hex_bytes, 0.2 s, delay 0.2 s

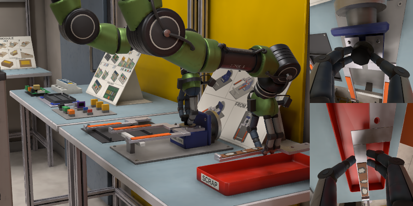R 282 359 1270, 4 100 -2, 45 -4 -89, 20, tips 0 -19 144, 12 18 146, -12 18 146. L 102 339 1564, -6 97 24, 25 25 -94, 35, tips 0 27 144, 12 -26 146, -12 -25 146. Base. Camera 439, 0 18 98, 100 1 0

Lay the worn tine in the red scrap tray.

800800800800800800F568008008008008008008008008008008008007FD949D19D6B800800800800800800800800800800800800
